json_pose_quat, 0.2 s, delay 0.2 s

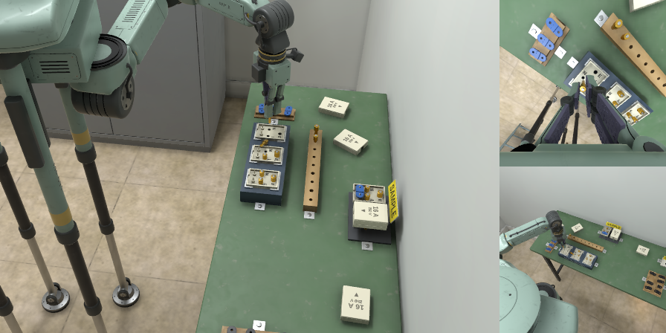R 604 82 110, 0 0 -100, 50 -87 0, 10. Base. Camera 502 -1036 993, 3 72 -70, 100 -4 1
{"arm": {"position": [0.604, 0.082, 0.110], "rotation": [0.001, 0.966, 0.258, 0.001], "gripper": 0.010}, "base": [0.000, 0.000, 0.000]}

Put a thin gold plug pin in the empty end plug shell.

{"arm": {"position": [0.603, 0.082, 0.108], "rotation": [0.000, 0.966, 0.259, -0.001], "gripper": 0.007}}
